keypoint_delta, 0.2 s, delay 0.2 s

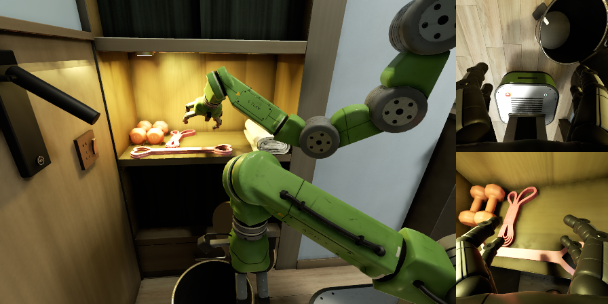R -101 234 836, -33 62 71, 94 25 22, 95, tips 18 -56 147, 18 55 147, -18 55 147, -18 -55 147. L 41 428 301, 0 100 0, -9 0 100, 126, tips 18 74 147, 18 -74 147, -18 -74 147, -18 74 147. Camera 1008, 0 40 92, 100 -1 0

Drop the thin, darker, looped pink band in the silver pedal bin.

R500500500496499499504501501t500499500i500500500m500500500r500500500 L500529500499500500499500500
